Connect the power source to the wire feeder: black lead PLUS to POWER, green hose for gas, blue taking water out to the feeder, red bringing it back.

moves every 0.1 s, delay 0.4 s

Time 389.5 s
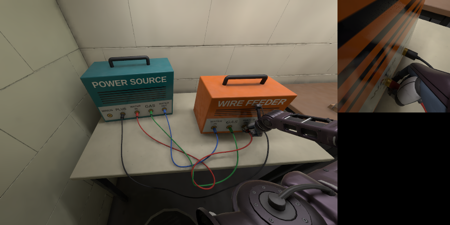C542 R604623352452579538587547511000t515540601i520549605m504538601r491536547l482535543e605545272 E476543

hold
hold
hold
R499499499
hold
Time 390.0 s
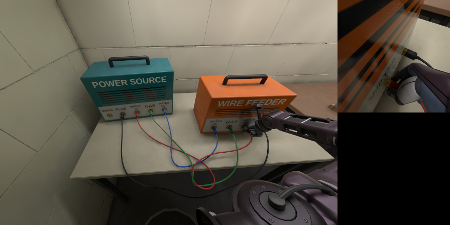C542 R604624352452579538587547511000t515539602i521549605m504538601r491536547l482535543e605545273 E476543

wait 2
R499499500500500500500i497489496
Rt499502499i498497499m500506502r500500501l500500501
Rt498484502i501510500m501521504r500499503l501498505
Rt498472503i500518500m501529504r500498507l500499505
Rt498471502i500519500m501524502r500499505l500499503
Rt499482501i499512500l500500501
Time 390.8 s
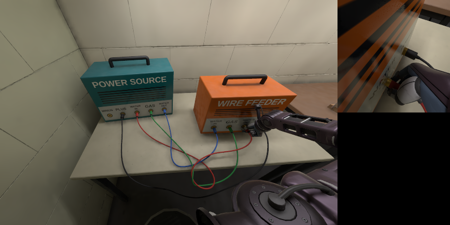C542 R604624352452579538587547511000t515539602i521548605m504538601r491536547l482535543e605545273 E476543

Rt500493500r500500502l500500501
Rr500500503
Rr500500503l500500501
Rr500500504l501500501
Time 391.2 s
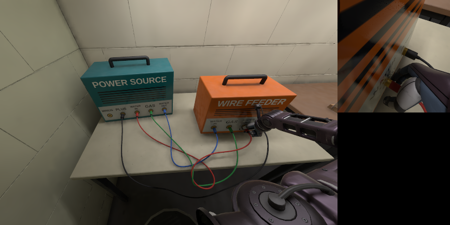C542 R604624352452579538587548511034t513517605i520564606m505564606r492534552l482534547e605545273 E476543

R499498499
R502492496501500499500r500500503
R505485492r500500502l500499501
R506478487500497499500r500500499
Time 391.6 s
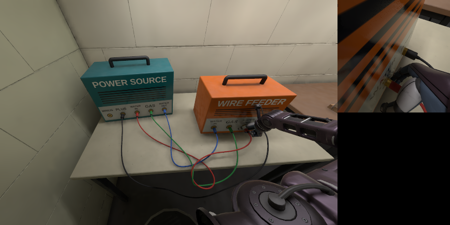C542 R604624352452579538587547511045t513510604i520568605m505568605r492534555l481534548e605545273 E476543

R505473482499493498500
R504469477498488497500
R503467471498485496500r500500499
R502464466498482495500
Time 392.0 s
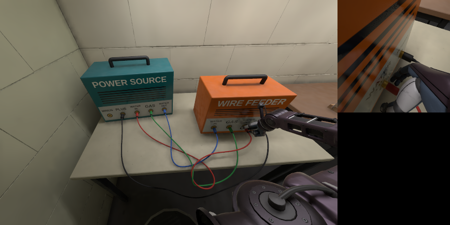C542 R605620350453580538588547511045t513510604i520568605m505568605r492534558l482533549e606543271 E476543

R501463464498480494500
R500463464498479494500e496486460
R500465465498479494500e495490461
R500469469498481495500e494492465
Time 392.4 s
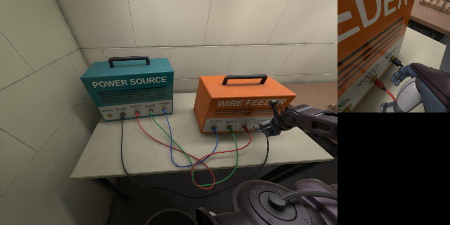C542 R607607339451583528587543525045t513510605i520568605m505568605r492534556l482533550e607537259 E476543

R500475475499485495500e494494473
R499483482499489497500
R499489489499493498500
R499494495
